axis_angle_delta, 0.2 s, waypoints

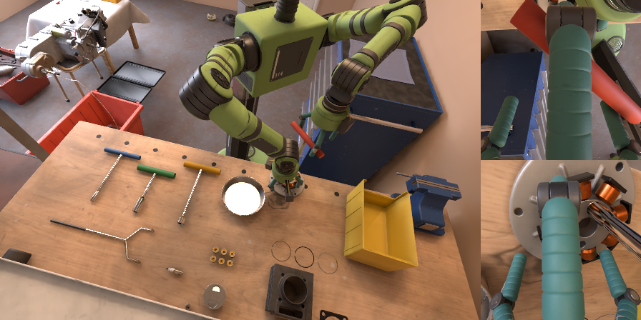R 407 -166 35, -1 25 -97, -6 97 25, 92. L 402 -103 227, 1 -2 -100, -34 -94 2, 102. Camera 629 -560 760, -43 35 -83, 53 85 8

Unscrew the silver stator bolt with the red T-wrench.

right position: 0.0 -0.1 -0.2; rotation: 0.10 0.12 -0.99 3.3; gripper: 5.9
left position: -0.3 0.1 -0.9; rotation: 0.05 0.04 1.00 17.0
